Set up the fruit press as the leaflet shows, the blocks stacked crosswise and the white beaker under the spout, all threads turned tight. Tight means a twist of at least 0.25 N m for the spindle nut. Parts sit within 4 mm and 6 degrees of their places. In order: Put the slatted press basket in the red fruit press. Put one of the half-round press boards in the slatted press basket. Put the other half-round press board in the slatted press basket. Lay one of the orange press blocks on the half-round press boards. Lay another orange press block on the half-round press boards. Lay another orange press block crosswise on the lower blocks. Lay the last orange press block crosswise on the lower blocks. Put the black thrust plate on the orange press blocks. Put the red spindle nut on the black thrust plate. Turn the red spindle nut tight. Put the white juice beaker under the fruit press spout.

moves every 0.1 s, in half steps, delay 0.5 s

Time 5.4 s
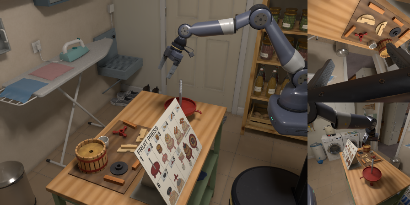C532 R509652565453587482535500406110e617580561

B501505499
B503512497
B505519495
B507526493
B509532492
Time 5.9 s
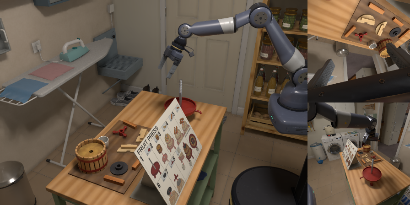C532 R509652565453586482535500406110e617580561

B511538490
B512544489
B514549488
B515553487
B516558485
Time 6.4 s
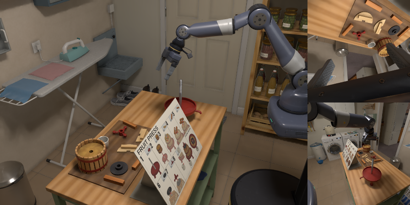C532 R504652559453586483533500406110e612580551

B517562484
B519565483
B519567483
B519569483
B520570482
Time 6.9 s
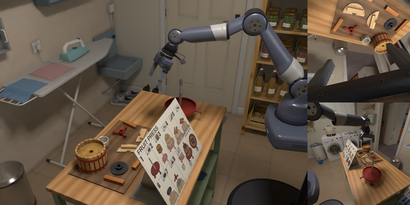C532 R493652542452586485529500404110e601580530

B520569482
B520570482
B519569483
B519567484
B518563484
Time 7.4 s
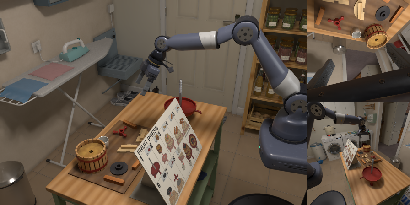C532 R476652520451586489522500403110e583580502

B517560484
B516557485
B515553487
B513547488
B511542489
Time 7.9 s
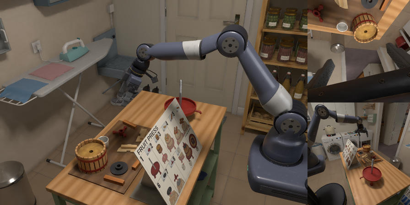C532 R458652500451587492516500401110e563580475

R504496501500500500500 B510536491
B508530493
B506523494
B504516496
B503509498
